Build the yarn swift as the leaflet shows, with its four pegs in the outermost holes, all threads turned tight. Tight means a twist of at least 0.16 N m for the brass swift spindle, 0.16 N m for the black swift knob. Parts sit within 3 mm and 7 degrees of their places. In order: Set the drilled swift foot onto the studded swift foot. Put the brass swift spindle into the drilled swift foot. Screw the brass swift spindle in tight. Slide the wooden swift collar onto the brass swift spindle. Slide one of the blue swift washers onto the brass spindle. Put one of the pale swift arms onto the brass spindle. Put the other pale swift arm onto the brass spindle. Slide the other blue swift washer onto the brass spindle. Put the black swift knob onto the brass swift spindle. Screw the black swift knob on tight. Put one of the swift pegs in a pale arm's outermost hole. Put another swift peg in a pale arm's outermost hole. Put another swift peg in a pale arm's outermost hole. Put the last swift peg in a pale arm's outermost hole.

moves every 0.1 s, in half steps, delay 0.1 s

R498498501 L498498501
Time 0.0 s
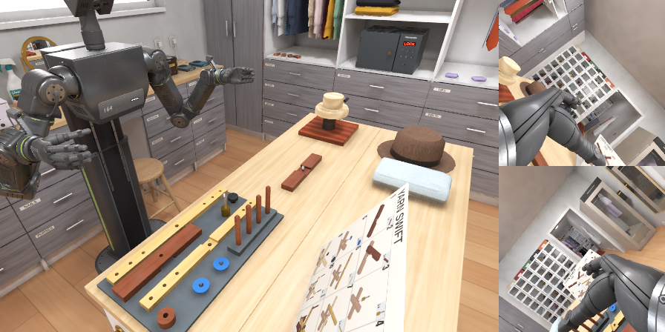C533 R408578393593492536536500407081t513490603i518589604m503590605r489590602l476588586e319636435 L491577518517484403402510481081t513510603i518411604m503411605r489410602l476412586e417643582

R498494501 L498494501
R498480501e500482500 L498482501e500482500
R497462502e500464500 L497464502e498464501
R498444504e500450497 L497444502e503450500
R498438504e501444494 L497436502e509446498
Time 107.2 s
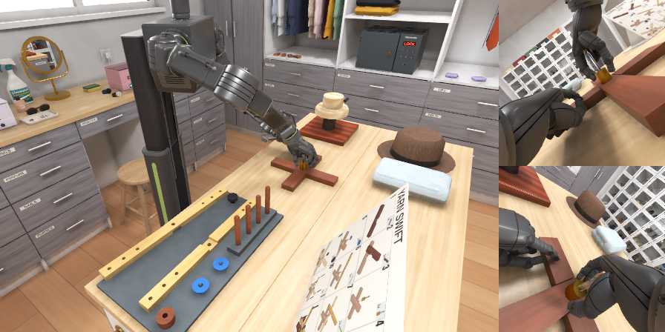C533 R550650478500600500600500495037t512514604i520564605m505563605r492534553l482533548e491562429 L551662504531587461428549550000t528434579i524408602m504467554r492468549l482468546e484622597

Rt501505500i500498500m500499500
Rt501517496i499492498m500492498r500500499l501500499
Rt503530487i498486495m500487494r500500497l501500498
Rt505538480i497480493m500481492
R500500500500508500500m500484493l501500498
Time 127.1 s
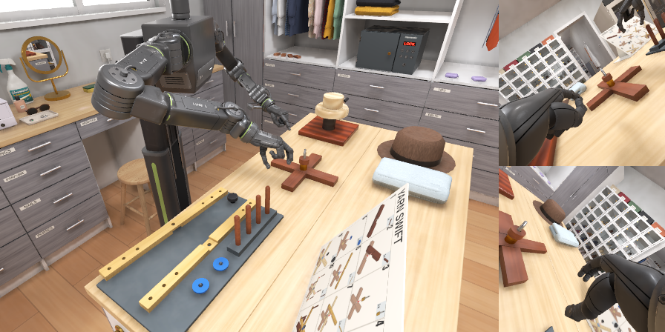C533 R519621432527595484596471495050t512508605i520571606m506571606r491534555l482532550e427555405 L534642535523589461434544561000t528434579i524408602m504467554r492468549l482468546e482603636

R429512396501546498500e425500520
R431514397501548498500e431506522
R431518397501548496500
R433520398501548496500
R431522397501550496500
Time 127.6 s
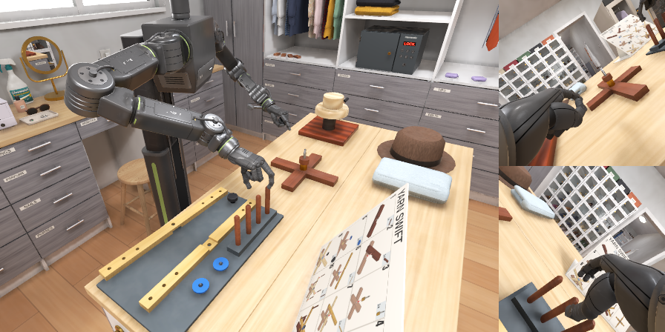C533 R504625408523595477588470463050t512508605i520571606m506571606r491534555l482532550e409555410 L535642535523589461434544561000t528434579i524408602m504467554r492468549l482468546e482603636

R433524398501550496500
R433526398501548496500
R433528398502548494500e487496506
R433530398503548495500e496498502
R435532402505546496500e512486493
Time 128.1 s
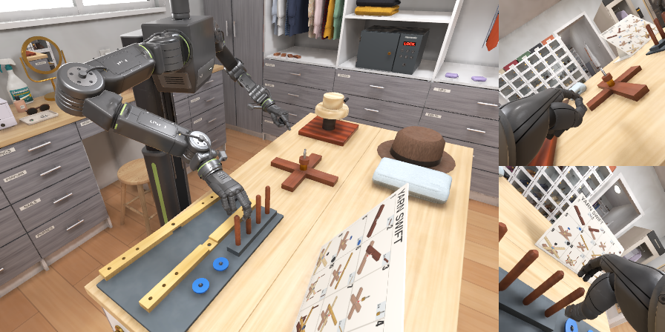C533 R491630388517594472570468436050t512508605i520571606m506571606r491534555l482532550e402556413 L535642535523589461434544561000t528434579i524408602m504467554r492468549l482468546e482603636

R441532411512544500500e514490493
R448530418521540504500e518488490
R456530425531534508500
R458530432534530510500
R458534432534526510500
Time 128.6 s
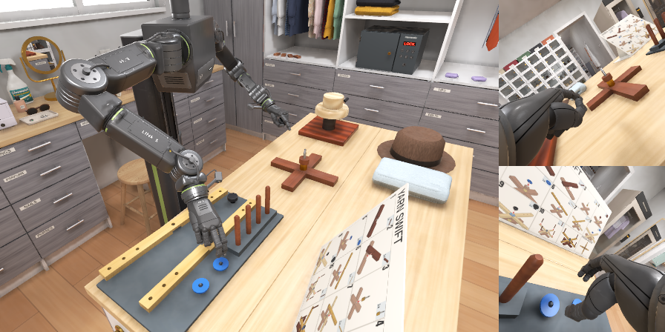C533 R478637368508597479546478414050t512508605i520571606m506571606r491534555l482532550e405554411 L535642535523589461434544561000t528434579i524408602m504467554r492468549l482468546e482603636

R458536432532522509500
R466536442524516506500
R476532460
R487520480
hold
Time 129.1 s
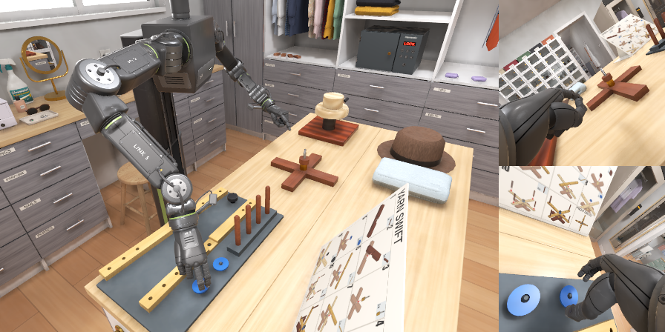C533 R469646355501600500533500406050t512508605i520571606m506571606r491534555l482532550e413553408 L535642535523589461434544561000t528434579i524408602m504467554r492468549l482468546e482603636

hold
hold
hold
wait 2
R498498503
R498498506
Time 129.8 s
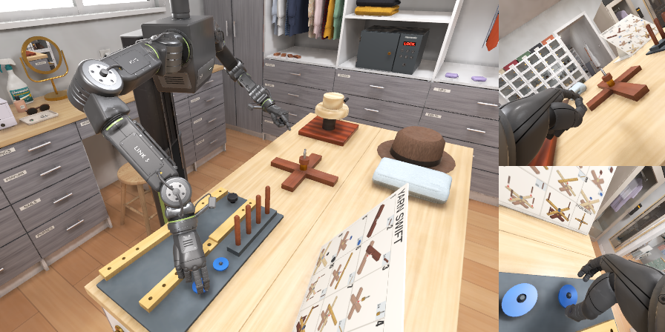C533 R469647354500600500533500406050t512508605i520571606m506571606r491534555l482532550e414553408 L535642535523589461434544561000t528434579i524408602m504467554r492468549l482468546e482603636

hold
hold
hold
R498516503
R496532502502500501500
R497540501
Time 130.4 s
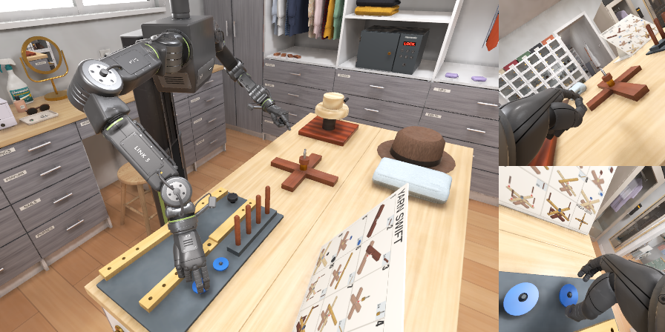C533 R469648355500600500533500406050t512508605i520571606m506571606r491534555l482532550e415554408 L535642535523589461434544561000t528434579i524408602m504467554r492468549l482468546e482603636

R499536502
R498522503
R498510503
hold
hold
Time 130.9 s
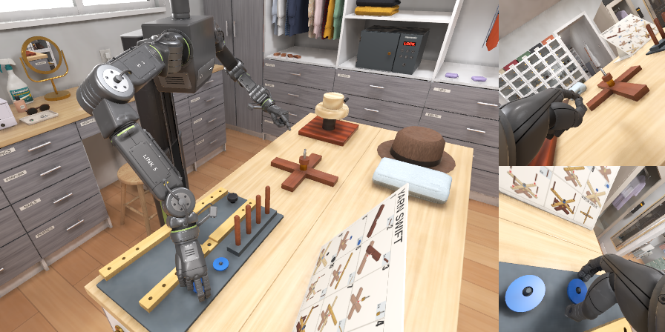C533 R469655355500600501533501406050t512508605i520571606m506571606r491534555l482532550e420555406 L535642535523589461434544561000t528434579i524408602m504467554r492468549l482468546e482603636

hold
Rt501501500i500498500m500497500
Rt501504500i500496500m500495500
Rm500495500
Rt500504500i500495500m500495500
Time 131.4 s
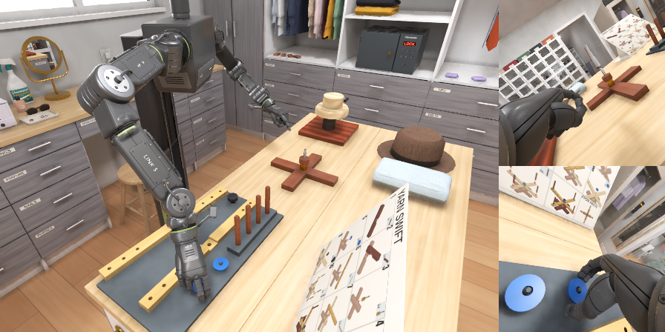C533 R469655355500600501533501406045t513510605i520568606m506567606r491534555l482532550e420555406 L535642535523589461434544561000t528434579i524408602m504467554r492468549l482468546e482603636

Rt500504500i500495500m500496500
Rt500504500
Rt500501500i500499500
Rt500505499i500497499m500496499
Rt500510498i499494499m500494498r500500497l500500498
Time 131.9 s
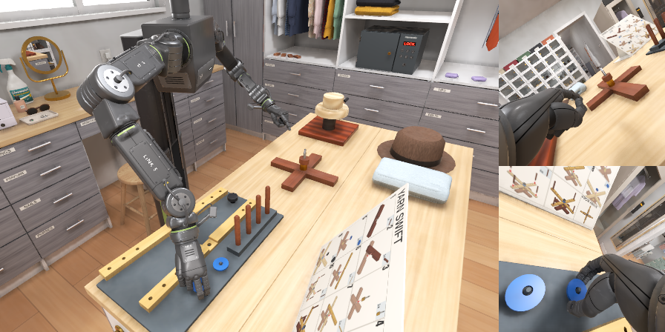C533 R469655355500600501533501406037t513514605i520563606m506563606r491534555l482532550e420555406 L535642535523589461434544561000t528434579i524408602m504467554r492468549l482468546e482603636

Rt500512498i499493499m500493498
R498496503l501500498
R499486502r500500498l501500498
R499474502t501509499i500496499r500500498
R499460504498500499500t501507499i500497499m500496499r500500498l500500498
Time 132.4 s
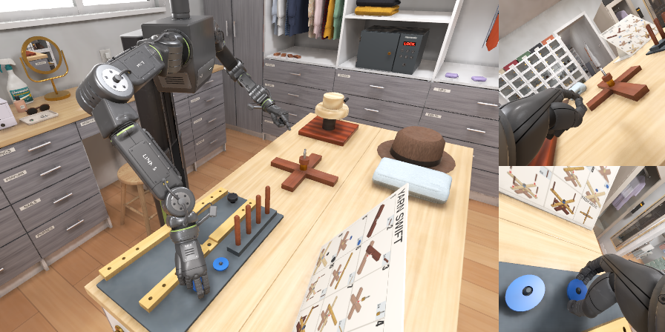C533 R469654355500600501533501406033t513515604i520561605m506561605r492534552l483532547e420555407 L535642535523589461434544561000t528434579i524408602m504467554r492468549l482468546e482603636

R502448508494498498500t501505500i500498500m500497500r500500498
R505432515483496496500t500504500r500501498l500501499
R510420525474494492500t500503500i500499500m500498500r500501499
R516418537466490490500r500501501l500501501
R523424549462486489500t500503499r500500502
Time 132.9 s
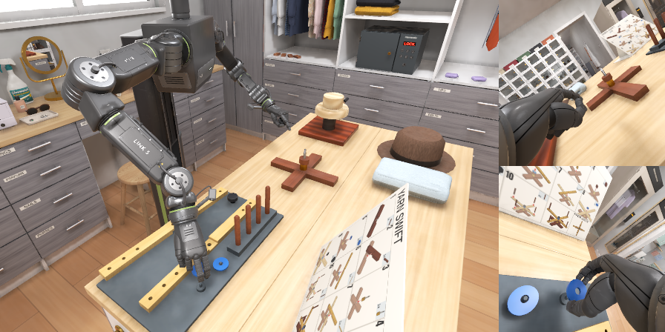C533 R470643356501600493535493407035t513514605i520561606m506561606r492534550l482533545e410552409 L535642535523589461434544561000t528434579i524408602m504467554r492468549l482468546e482603636

R535430564462482489500l500500502
R544434575466476490500t500502500r500499502e461506520
R553440590478472493500t500503500
R561448600489468498500t500506499
R566456608497466501500t500507499i499498500r500501499
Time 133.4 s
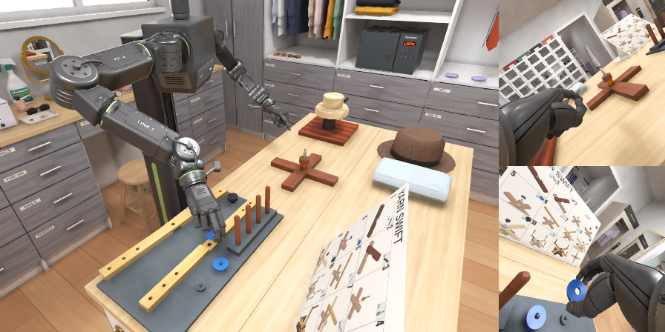C533 R479626371512594469548467419035t513514605i520561605m506561606r492534553l482533547e400552414 L535642535523589461434544561000t528434579i524408602m504467554r492468549l482468546e482603636

R571464611502466501500t500506499m500497499l500500499
R571472614502466501500t500504500
R571480614502464501500
R568486614502464501500t500503500m500498500
R568488614503464499500t500503500i500499500r500499501l500500501
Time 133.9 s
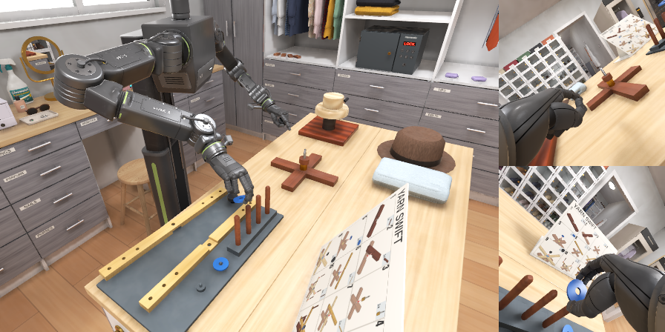C533 R493620392518594472565467432035t513514605i520561606m506561605r492535552l482533547e404551412 L535642535523589461434544561000t528434579i524408602m504467554r492468549l482468546e482603636

R568492614503466499500
R570494613504466501500t500502500
R570498613504466501500r500500501l501500501
R570500613503466499500
R571502614503466499500r500500501
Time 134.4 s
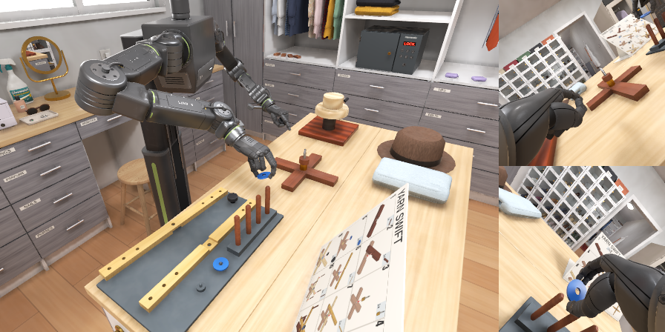C533 R511619419524595480582469452035t513513605i520561606m506561606r492534553l482533548e418553407 L535642535523589461434544561000t528434579i524408602m504467554r492468549l482468546e482603636

R570504613503466499500l500500501
R570506613502464497500e609516498
R570508613502464497500r500500501
R570508613502466497500
R568510612502466501500
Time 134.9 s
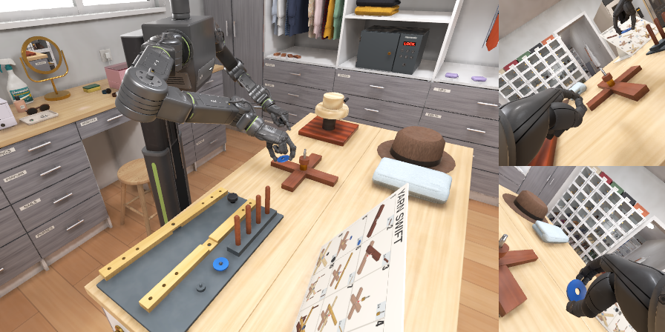C533 R527620443529595488591468475035t513513605i520561606m506561606r492534554l482533549e440557405 L535642535523589461434544561000t528434579i524408602m504467554r492468549l482468546e482603636

R566512608503468509500
R564512599505470518500e612498533
R561512590507476529500e612486540
R554512581507480536500e607474544
R554516578506486538500
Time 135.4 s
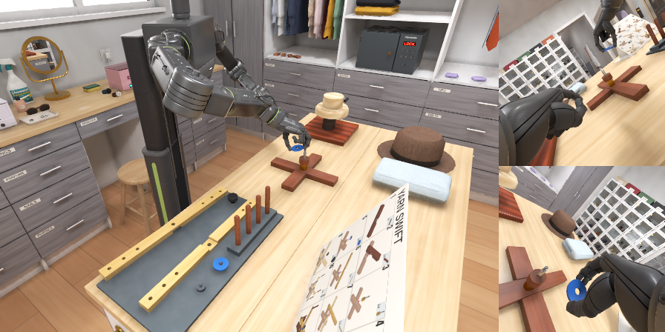C533 R541624465519598497598481494035t513513605i520561606m506561606r492534554l482533549e464558410 L535642535523589461434544561000t528434579i524408602m504467554r492468549l482468546e482603636

R552520577506488535500
R542522564503494524500
R525522545501496513500
R511516524
hold
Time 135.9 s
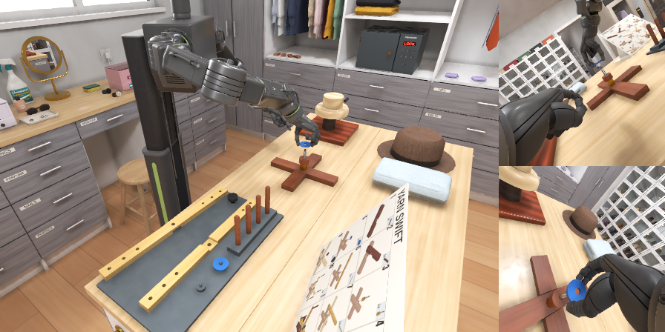C533 R550628478500600500600500500035t513513605i520561606m506561606r492534554l482533549e484556421 L535642535523589461434544561000t528434579i524408602m504467554r492468549l482468546e482603636

hold
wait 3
R497498501
hold
R497498498
hold
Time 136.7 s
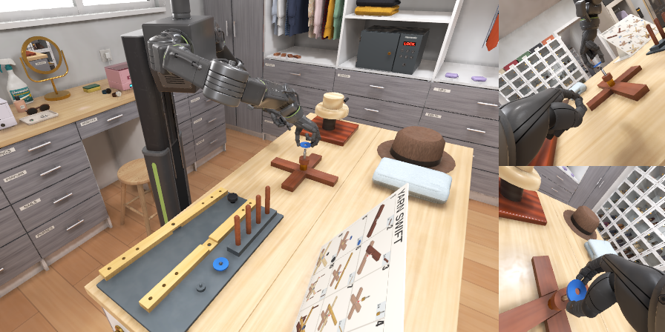C533 R550629479499600500600501501035t513513605i520561606m506561606r492534554l482533549e485557422 L535642535523589461434544561000t528434579i524408602m504467554r492468549l482468546e482603636

hold
hold
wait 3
R497506501
R497512501
R499516502
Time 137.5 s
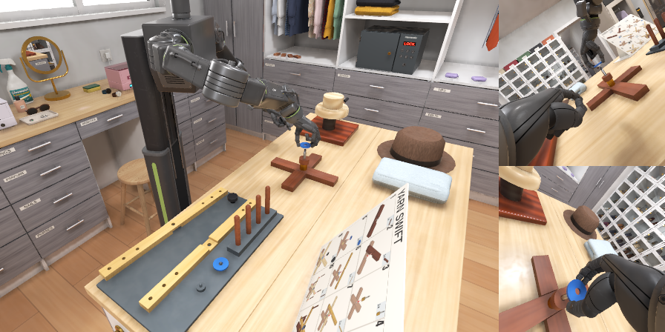C533 R550630479499600500600501501035t513513605i520561606m506561606r492534554l482533549e485557422 L535642535523589461434544561000t528434579i524408602m504467554r492468549l482468546e482603636

R499514502
R497514501
R498514499
R498516499
R497514501
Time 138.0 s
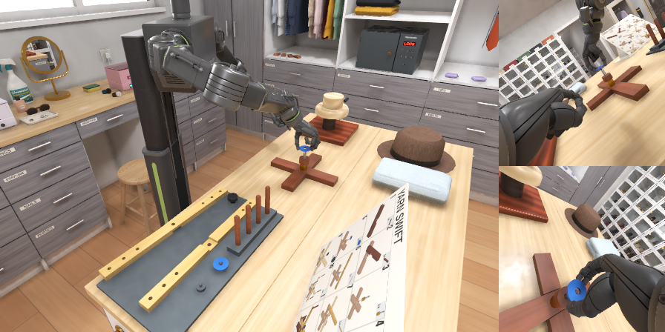C533 R550633479499600500600501501035t513513605i520561606m506561606r492534554l482533549e485559423 L535642535523589461434544561000t528434579i524408602m504467554r492468549l482468546e482603636

R497512501
R499508502e505498503
R499504502
R497502501
hold
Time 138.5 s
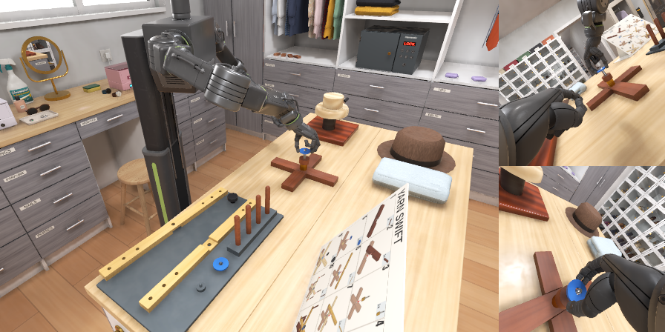C533 R550636479499600500600501501035t513513605i520561606m506561606r492534554l482533549e486560424 L535642535523589461434544561000t528434579i524408602m504467554r492468549l482468546e482603636

R497500498
R498500499
R500500500
R499504502
R497508501
R497516501
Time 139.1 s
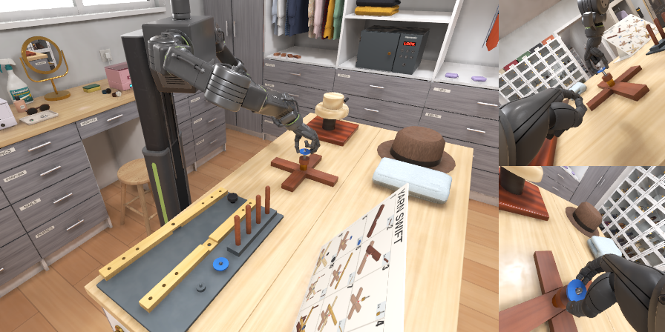C533 R550636479499600500600501501035t513513605i520561606m506561606r492534554l482533549e486560424 L535642535523589461434544561000t528434579i524408602m504467554r492468549l482468546e482603636

R497520501
R497520501
R497518501
R497514501
R497510501
